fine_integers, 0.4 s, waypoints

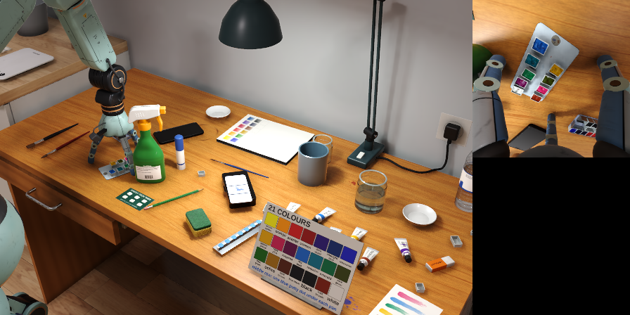R 424 -14 766, -2 -2 -100, 37 93 -2, 142, tips 0 -84 146, 73 42 146, -74 43 146. Base. Camera -443 -1009 1615, 68 47 -56, 56 -83 -1
42394,-1438,76557,-5924,-30726,340,14210,0,-8394,14625,7275,4239,14595,-7354,4332,14560,0,0,0

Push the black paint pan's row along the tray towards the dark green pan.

43189,-1373,76642,-5134,-30792,616,14210,0,-8242,14652,7183,4157,14616,-7135,4129,14610,13,0,-1
